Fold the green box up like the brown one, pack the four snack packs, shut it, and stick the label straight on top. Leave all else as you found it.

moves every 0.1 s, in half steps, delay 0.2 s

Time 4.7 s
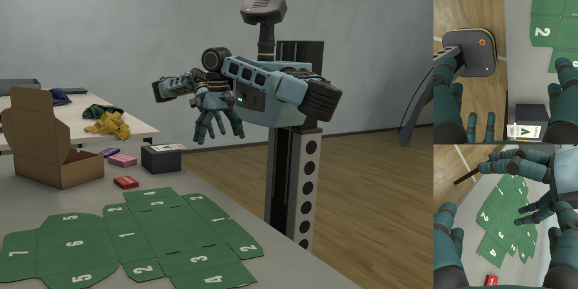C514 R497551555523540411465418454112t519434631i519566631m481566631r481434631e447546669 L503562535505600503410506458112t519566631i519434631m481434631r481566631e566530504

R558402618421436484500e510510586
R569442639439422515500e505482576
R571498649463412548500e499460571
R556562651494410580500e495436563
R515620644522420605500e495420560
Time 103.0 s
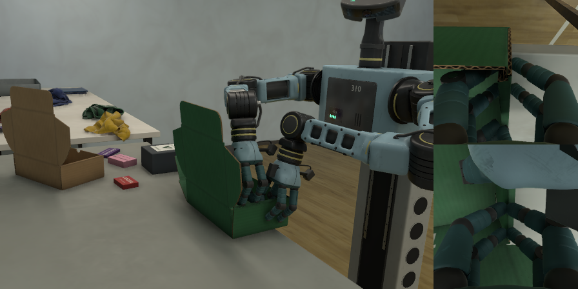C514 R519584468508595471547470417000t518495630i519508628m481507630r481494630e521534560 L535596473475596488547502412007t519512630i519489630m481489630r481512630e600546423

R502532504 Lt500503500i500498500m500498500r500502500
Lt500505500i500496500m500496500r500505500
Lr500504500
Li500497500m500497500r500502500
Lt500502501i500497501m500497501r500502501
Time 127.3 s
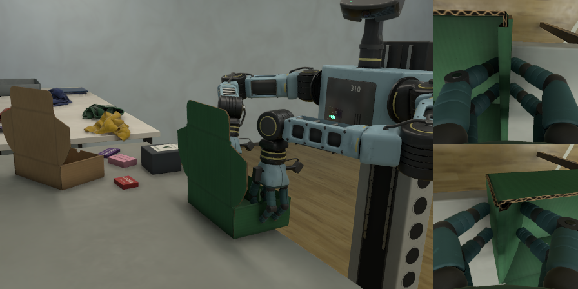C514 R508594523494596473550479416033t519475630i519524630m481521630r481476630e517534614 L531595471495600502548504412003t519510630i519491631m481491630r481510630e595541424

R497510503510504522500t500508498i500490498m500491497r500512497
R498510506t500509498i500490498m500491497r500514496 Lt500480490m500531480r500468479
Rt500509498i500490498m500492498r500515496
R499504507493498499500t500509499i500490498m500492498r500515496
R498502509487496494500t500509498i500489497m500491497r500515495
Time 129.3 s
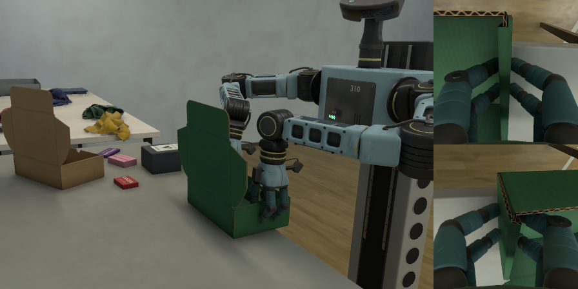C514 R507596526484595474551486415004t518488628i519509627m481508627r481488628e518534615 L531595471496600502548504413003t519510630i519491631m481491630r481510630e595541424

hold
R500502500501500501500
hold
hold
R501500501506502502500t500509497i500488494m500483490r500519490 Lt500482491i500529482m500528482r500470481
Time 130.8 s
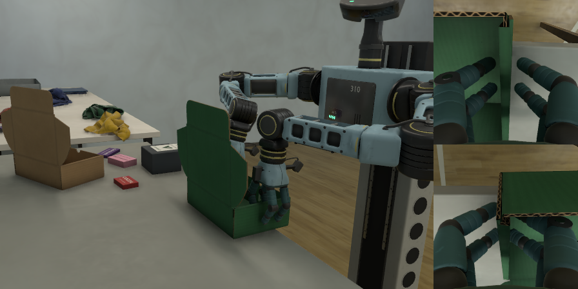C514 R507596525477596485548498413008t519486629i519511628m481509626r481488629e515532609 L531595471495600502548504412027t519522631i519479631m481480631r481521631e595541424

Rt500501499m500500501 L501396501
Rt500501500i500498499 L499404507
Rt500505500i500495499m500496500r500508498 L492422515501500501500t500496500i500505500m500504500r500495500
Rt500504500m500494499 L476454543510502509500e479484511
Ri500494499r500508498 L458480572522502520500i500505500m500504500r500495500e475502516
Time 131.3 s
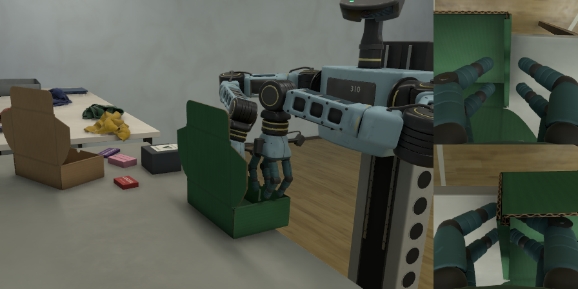C514 R507596525477596485548498412008t519486628i519510627m481510627r481487628e515532609 L531577471495600502548504412028t519522631i519478631m481478631r481522631e594535424

Rt500503499i500494498r500508497 L442500593528502525500t500496500i500505500m500504500r500495500e466512523
L431508602530502526500t500496500i500505500m500504500r500495500
L423512600522502520500i500505500m500504500r500495500
L414514597t500496500i500505500m500504500r500495500
R501500501 L409516593t500496500i500505500m500504500r500495500
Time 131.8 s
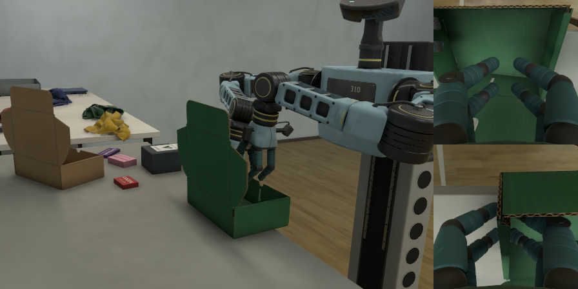C514 R507596525477596485548498412006t519488629i519509628m481510628r481488629e515533609 L521574486483597516546522414014t519516631i519485631m481484631r481514631e588535428

L408518592t500496500i500505500m500504500r500495500
L411520589t500496500i500505500m500504500r500495500
L417522584t500496500i500505500m500504500r500495500
L432528576t500496500i500504500m500504500r500496500
L447530563t500496500i500503500m500502500
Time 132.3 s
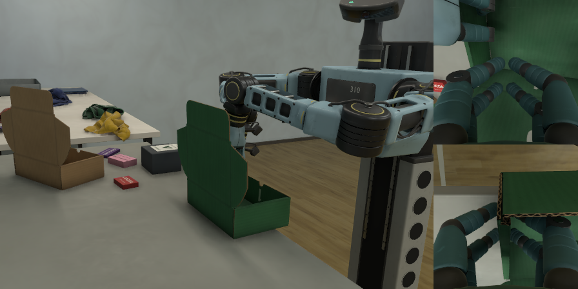C514 R507596525477596485548498412006t519488629i519509628m481510628r481488629e515533609 L503577505481596520544527415002t519510631i519492631m481489631r481508631e573536443

Rr500508497 L469524542t500496500m500499500
Lt500498499i500505498m500503499r500496498
L496506507t500497499i500508497m500506498r500493498
Lr500494498
Lt500497499i500507497m500506498
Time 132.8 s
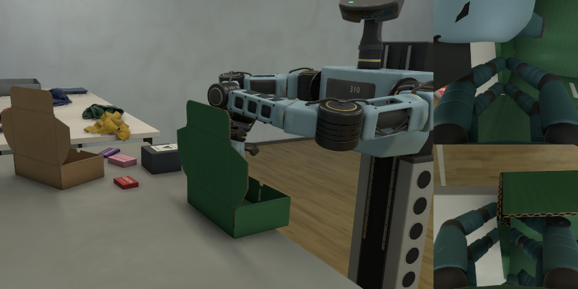C514 R507596526477596485548498412006t519488629i519509628m481510628r481488629e515533609 L494582515480596520544527415000t519507631i519494632m481491631r481505631e565537456

hold
L501502499
L503508497
L503514497
L503516497i500505497
L503514500m500505498
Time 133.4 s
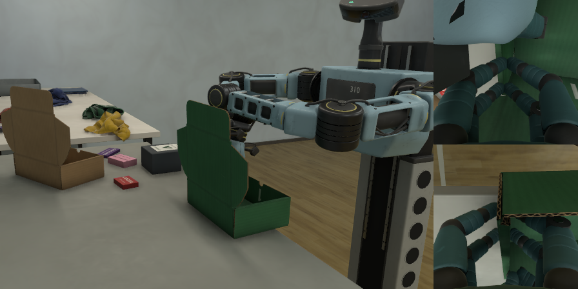C514 R507596526477596485548498412006t519488629i519509628m481510628r481488629e515533609 L494583515480596520544527415000t519508631i519495632m481492631r481504631e565537457

L503514500t500497498
L501514501
L501516501
L501518501t500498499i500504498r500496497
L501520501
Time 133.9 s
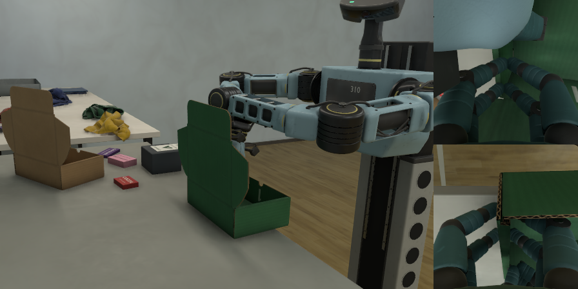C514 R507596526477596485548498412006t519487629i519509628m481510628r481488629e515533609 L494584514479596520544528415000t519508631i519496631m481492630r481504631e566538456

L501522501m500504499
L501522501r500496498
Rm500494497 L501524501i500503499
L501524501t500498499i500502499
L501524501
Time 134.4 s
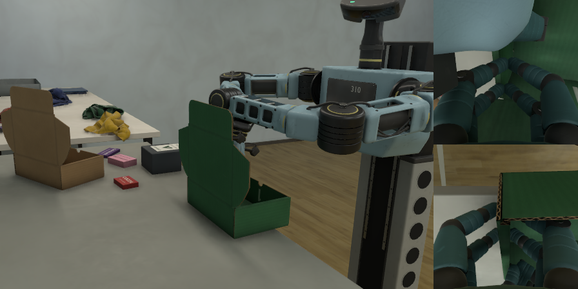C514 R507596526477596485548498412006t519488629i519510628m481510628r481488629e515533609 L494585515478595521544529415000t519509631i519497630m481492629r481504630e566539456

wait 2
Lt500498499
Rt500507497i500488494m500488494r500513494 L501516501i500501499
Rt500508497i500487494m500487494r500514494 L501506501m500503500
Ri500487493 L511484491498500493500t500501500i500497500m500500501r500500499
L525454474499500492500t500515502i500482503m500486503r500516502
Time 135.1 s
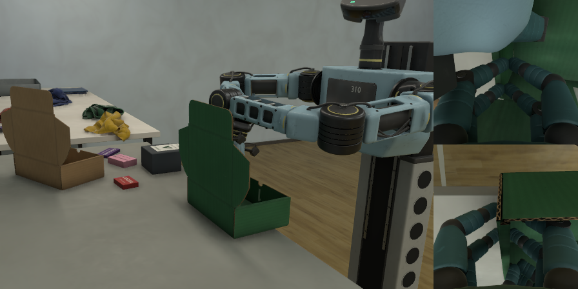C514 R507596526477596485548498412005t519488629i519509628m481510628r481489629e515533609 L494585515478595521544529415000t519509631i519497630m481492629r481504630e566539456

L541438445498500485500t500529501i500467502m500471502r500531502
Rm500487493 L551442409495502472500t500528501i500464501m500468501r500536501
R501498499 L557460385495502461500t500521499
R494500495 L556474370494502452500i500486498
R485500490 L555480365494502449500i500495499m500495499r500506499
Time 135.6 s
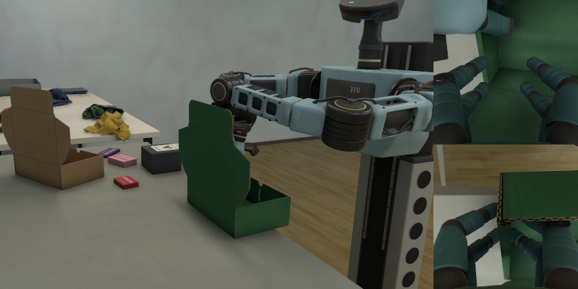C514 R507596526477596485548498412004t519489629i519509628m481510628r481489629e515533609 L500577505488597519546523414054t519536632i519466632m481466632r481533633e568536451

R475500483 L557482366495504448500r500502499e507472483
R465498480 L548484388496502456500t500499500e506468487
R456500474 L532488427497502470500t500499500
R452500473 L518494465i500501500r500499500
R453500475 Lt500499500m500501500
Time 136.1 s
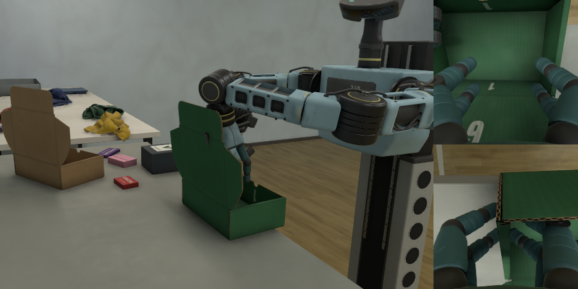C514 R502596523477596485548498413004t519488629i519509628m481510628r481489629e515532607 L511574480519597516549505413068t519542631i519458631m481458631r481542631e571531445

R460498478t500503499i500493497m500493497r500506498
R472498483t500501500i500500499m500500501r500499500
R485498490t500498500i500502500m500502500r500498500
R494500495t500496500i500504500m500504500r500496500
R499500499t500493500i500508501m500507500r500493500
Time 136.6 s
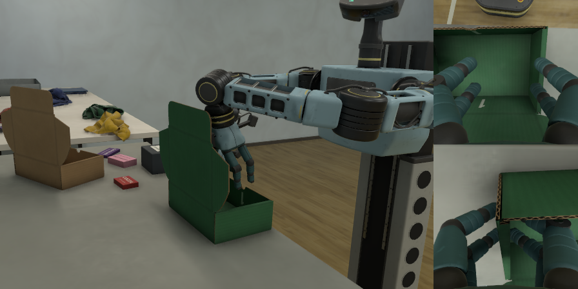C514 R494596518477596485548498413006t519488629i519510629m481511629r481488629e514533602 L512573478523596515549502413067t519541631i519458631m481459631r481541631e571529445

Rt500490502i500511502m500510502r500491502
Rt500493502
Rr500495502
Ri500503501r500497501
hold
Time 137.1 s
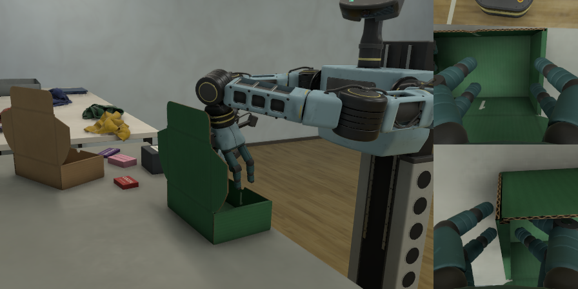C514 R493596518477596485548498413027t519478631i519521630m481521630r481480630e514533602 L512573478524596515549502413067t519541631i519458631m481459631r481541631e571529445

hold
Rm500501500
hold
hold
R501500501
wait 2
R496456499506496490500t500495500i500505500m500505500r500494500e500504497 L542486489498502506500e533482457
R492416501510490480500t500494500i500506500m500506500r500493500e497466482 L584476481494504510500e566458422
R490384515514470478500t500483500i500518500m500517500r500482500e498450490 L620466473491506516500
R491378537514452481500t500483500i500518500m500518500r500482500e502438510 L636464470491506516500
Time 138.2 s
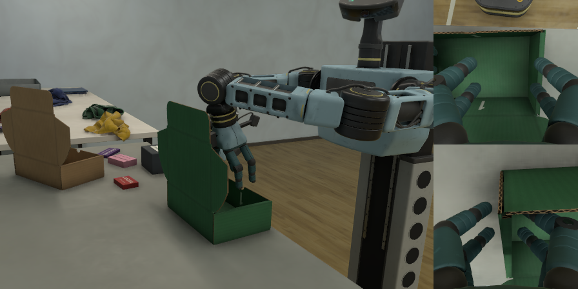C514 R492594518479597486549498413033t519475631i519524631m481525631r481475631e514533602 L514572477522597514548502412067t519541631i519458631m481459631r481541631e572529444

R489398576513438488500r500486500e510458549 L637462472491506516500
R487426608511436494500m500508500 L636462473490506515500
R485458631508444497500 L633462473490508515500
R486480643507454498500 L633462473491508513500
R488494647507460498500 L634462472491508513500
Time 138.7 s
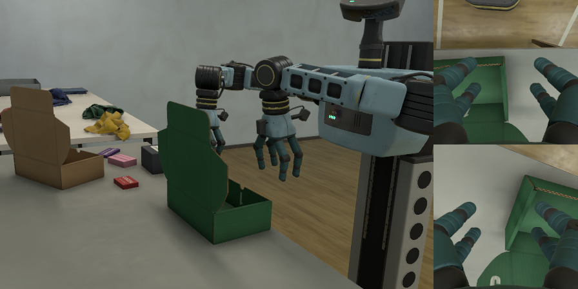C514 R490574530493599491575499434069t519457631i519543631m481543631r481457631e515524607 L539565471510599506544501410067t519541631i519458631m481459631r481541631e593522425

R489502648506464500500 L629464472491506513500
R489504648506464500500 L595474480494504510500
R489504648506466500500 L555486490496502504500
R488504650506466500500
R486504648507466498500
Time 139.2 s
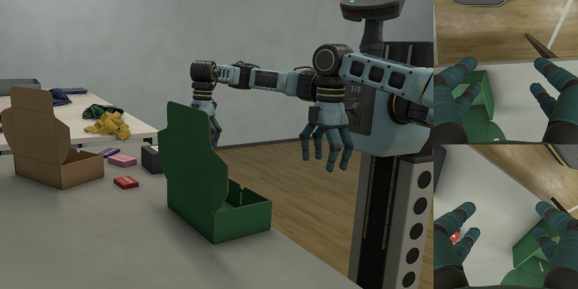C514 R488572559496600492590500457070t519457631i519543631m481543631r481457631e524526629 L563559465500600501540501408067t519541631i519458631m481459631r481541631e617521416

R488504650507466498500
R489502648506466500500
R491502649507466501500
R488502650507466501500
R489502648507466501500
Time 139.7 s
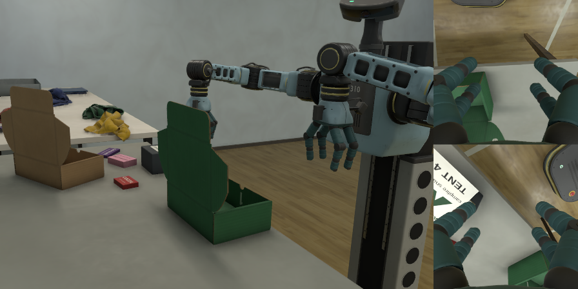C514 R485573588499600494598500480070t519457631i519543631m481543631r481457631e538527644 L564558465500600500540500408067t519541631i519458631m481459631r481541631e619521415

R489502648506466500500
R489502648506466500500
R489502648506466500500
R488502647507466501500
R489502640507468501500
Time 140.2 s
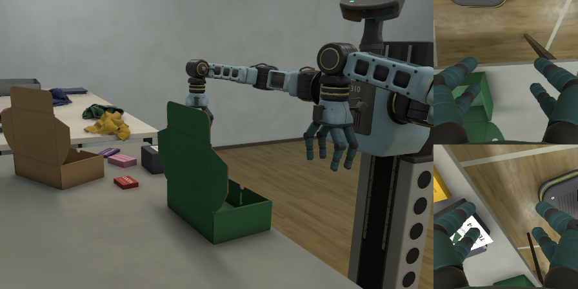C514 R482574618500600497600500504070t519457631i519543631m481543631r481457631e550528653 L564558465500600500540500408067t519541631i519458631m481459631r481541631e619521415

R493502601506476500500
R499500558
hold
hold
hold
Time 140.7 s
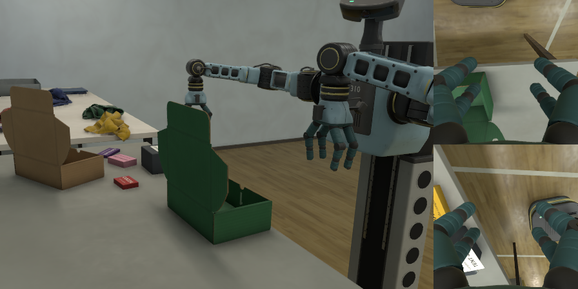C514 R481574639500600499598500521070t519457631i519543631m481543631r481457631e555528655 L564558465500600500540500408067t519541631i519458631m481459631r481541631e619521415

hold
B504499501
R501498499 B514495504
B528489508
B540485512
B548482514
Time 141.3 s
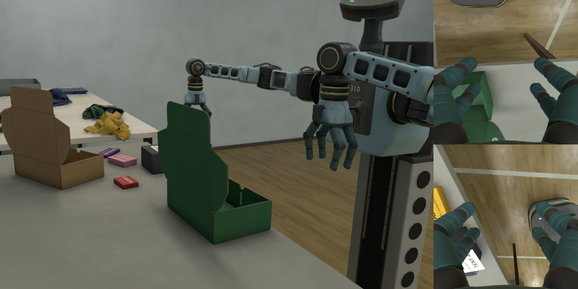C514 R479573639500600500598500522070t519457631i519543631m481543631r481457631e552528654 L563558465500600500540500408067t519541631i519458631m481459631r481541631e617521415

B551481515
B548482514
B539486512
B527490508
B512495504
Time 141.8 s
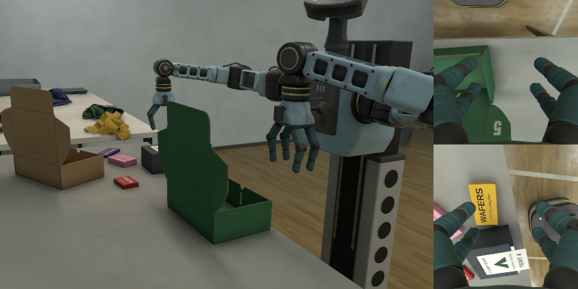C514 R447575630501600500596499526070t519457631i519543631m481543631r481457631e521528649 L539559461500600500545500411067t519541631i519458631m481459631r481541631e598521414

hold
hold
hold
hold
hold
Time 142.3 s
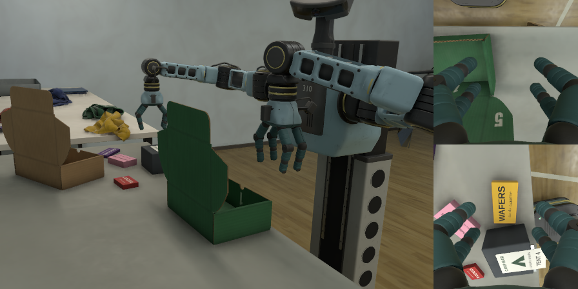C514 R440574628500600500596500528070t519457631i519543631m481543631r481457631e513528648 L535558459500600500546500411067t519541631i519458631m481459631r481541631e593521413

hold
hold
R509540484
R512584468500502500500
R513614464
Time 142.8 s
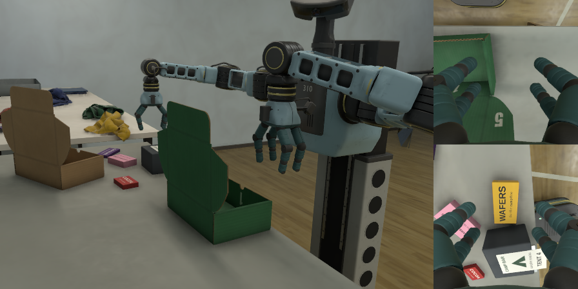C514 R439574627500600500596500528070t519457631i519543631m481543631r481457631e513528648 L534558459500600500546500411067t519541631i519458631m481459631r481541631e593521413

R511616470499504501500
R509606484
R507594493t500505500i500495500m500495500r500505500
R504564498
Rt500505500i500495500m500495500
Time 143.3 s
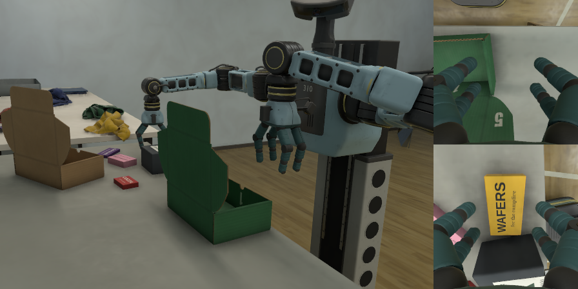C514 R441593622500600500596500526070t519457631i519543631m481543631r481457631e512529648 L534558459500600500546500411067t519541631i519458631m481459631r481541631e593521413

Rt500505500i500495500m500495500r500505500
Rt500505500i500495500m500495500r500505500
Rt500505500i500495500m500495500r500505500
Rt500505500i500495500m500495500r500505500
Rt500505500i500495500m500495500r500505500
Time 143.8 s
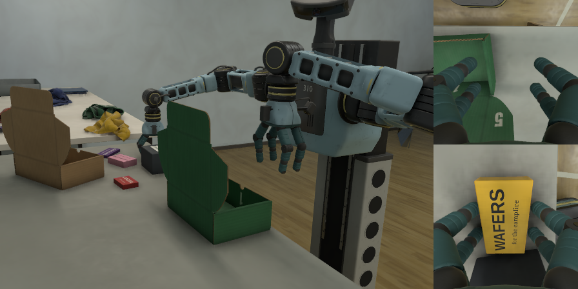C514 R441602622500600500597500526057t519464631i519537631m481537631r481463631e511529647 L534558459500600500546500411067t519541631i519458631m481459631r481541631e593521413

Rt500501500i500499500m500499500r500501500
Rt500504499i500494499m500494499r500506499
Rt500505499i500490499m500491499r500509499
hold
Ri500491499r500508499
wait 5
R503498497
hold
hold
hold
R503452500
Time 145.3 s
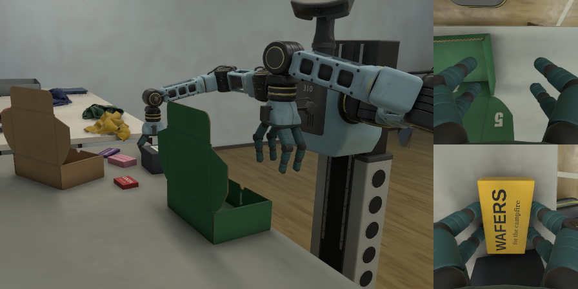C514 R441602622500600500597500526050t519467631i519533631m481533631r481467631e512529647 L534558459500600500546500411067t519541631i519458631m481459631r481541631e593521413

R503404500
R503366500
R505356497
R514364478500504500500
R525384453500512500500
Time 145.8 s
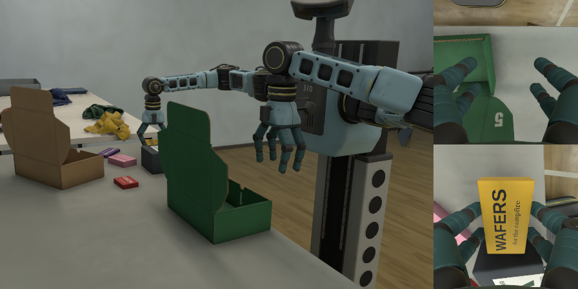C514 R441588622499600500597501526050t519467631i519533631m481533631r481467631e513528648 L534558459500600500546500411067t519541631i519458631m481459631r481541631e593521413

R542422422500520500500
R556458395499528499500
R565486378499532499500
R570498370499534499500
R571502368497536500500
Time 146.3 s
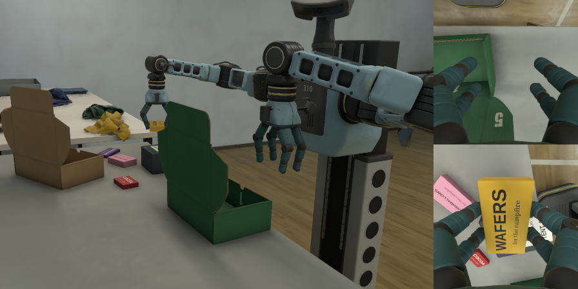C514 R447570609499600500599501515050t519467631i519533631m481533631r481467631e513527648 L534558459500600500546500411067t519541631i519458631m481459631r481541631e593521413

R573504367496536499500 L503500497
R573504367496536499500 L512500484
R573504367496534499500 L521500468
R573504367497534500500 L528498456
R573504367497534500500 L531498450
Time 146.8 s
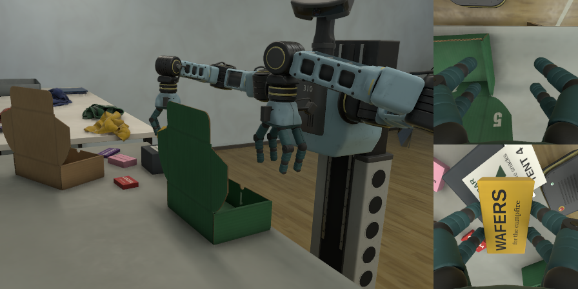C514 R460570583498600499600502491050t519467631i519533631m481533631r481467631e507528645 L535558458500600500546500411067t519541631i519458631m481459631r481541631e593521413

R573504367496536499500 L532498448
R571506368496536499500 L531498447
R571506368496536499500 L529498449
R571504368497536500500 L530500451
R573504367497536500500e430470382 L522500466e532506507
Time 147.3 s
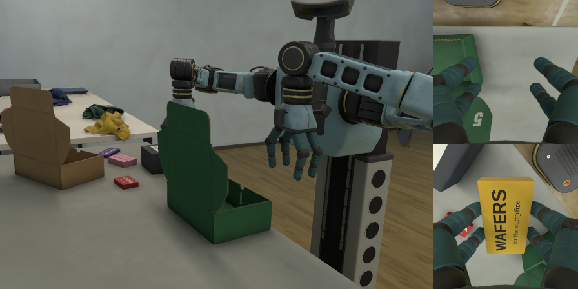C514 R474571556497600498594502467050t519467631i519533631m481533631r481467631e493530633 L540558448500600501546501411067t519541631i519458631m481459631r481541631e605523413

R573504367496536502500e438462373 L514500481e520500504
R571504368496536502500e451464366 Le504498501
R570504370496534499500e460484358
R570504370496534499500e473488353
R571504368496534499500e485492351
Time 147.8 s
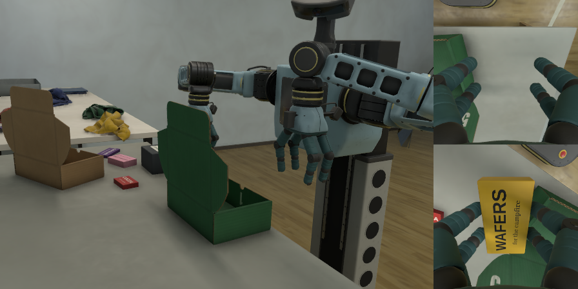C514 R487572530496600498583503445050t519467631i519533631m481533631r481467631e478527609 L544558442500600500546500411067t519541631i519458631m481459631r481541631e611524414

R573506369496536502500
R571506371496534502500
R563504390496530502500
R554502409496524499500e522484402
R548502425496520499500e534420423
